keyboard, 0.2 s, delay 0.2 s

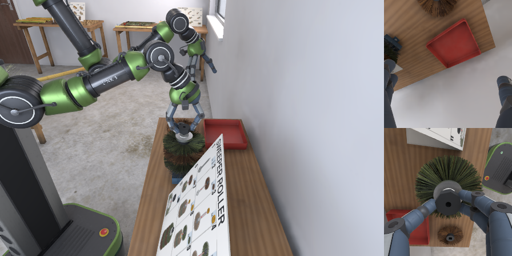R -12 384 603, 0 100 0, -99 0 -13, 31, tips 0 -25 145, 12 24 146, -12 22 146. L 58 326 915, 29 93 -24, 63 0 78, 126, tips 0 85 140, 12 -84 141, -12 -84 141. Base. Camera 601, 2 54 84, 100 -3 0

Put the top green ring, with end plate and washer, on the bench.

R> a7 r2 s20 e6 x16 thumb 0 1 -1 middle 0 -2 0 L> a5 r6 s13
